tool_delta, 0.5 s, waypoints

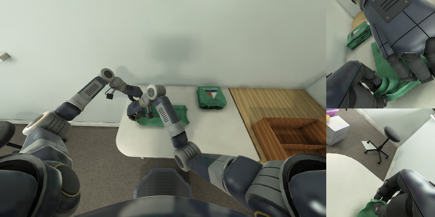R -153 547 322, -5 100 0, -100 -5 -4, 2, tips 16 42 122, 21 58 125, 4 59 125, -13 54 122, -28 56 109. L -157 546 439, 9 100 1, -100 9 -4, 1, tips 16 -41 122, 21 -57 125, 4 -57 124, -13 -54 122, -28 -56 109. Base. Head 0 54. Camera 1419, 0 81 59, 100 0 0

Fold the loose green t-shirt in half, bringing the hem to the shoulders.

R501481475497500500498t501513495i499492497m500495498r500500500l500500500 L501477478498500500499t502486494i499508497m500503499r500500500l500500500 E499500
